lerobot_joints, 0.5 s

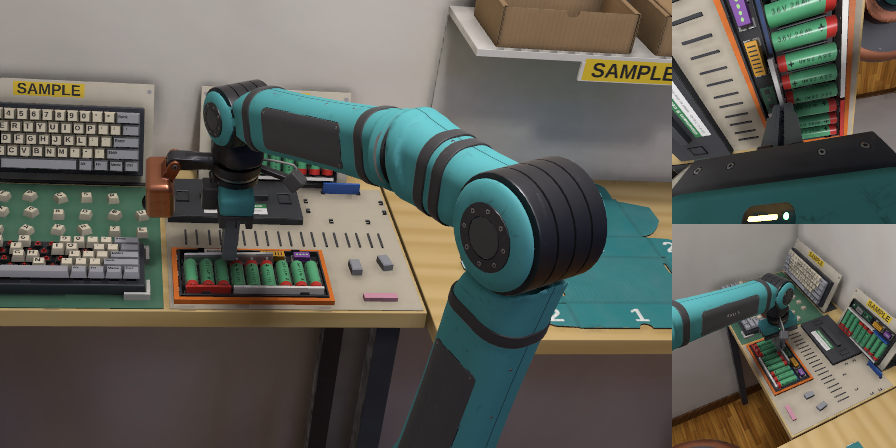R joints -5 -14 122 -1 70 -64, 506 35 34, 4 -2 -100, -94 35 -4, 4. Camera -721 670 917, 72 -47 -51, -49 -86 12
{"j1.pos": -5.1, "j2.pos": -13.9, "j3.pos": 122.0, "j4.pos": -1.3, "j5.pos": 69.7, "j6.pos": -64.0, "grip.pos": 3}

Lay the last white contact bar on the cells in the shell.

{"j1.pos": -5.1, "j2.pos": -13.9, "j3.pos": 122.2, "j4.pos": -1.2, "j5.pos": 69.5, "j6.pos": -64.1, "grip.pos": 17}
